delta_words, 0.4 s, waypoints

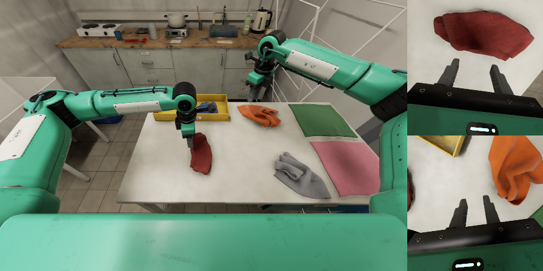R 224 376 512, 0 100 1, 79 0 62, 30. L -59 463 348, 0 100 -1, 11 0 -99, 60. Base. Head 0 52. Camera 1426, 0 79 62, 100 0 0

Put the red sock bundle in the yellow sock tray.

R right 58 up 9 near 17 ccw 11 L right 42 down 34 near 6 ccw 1 B500500500 E500500
